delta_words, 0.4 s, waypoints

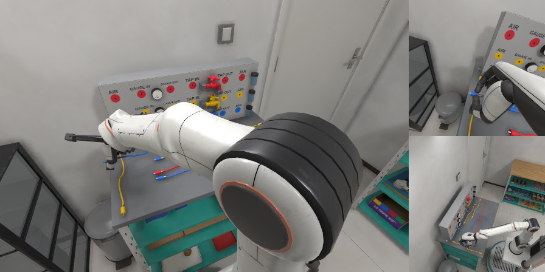R -342 514 495, -34 94 -4, -23 -4 97, 0, tips 25 51 154, 27 78 156, 9 64 89, -15 61 79, -31 60 72. Base. Head -23 38. Camera 586, 0 62 78, 100 0 0

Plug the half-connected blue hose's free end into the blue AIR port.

R left 9 down 4 away 29 tipaway 2 cw 17 tipleft 1t502513494i502488494m500500500r500500500l501500500 B500500500
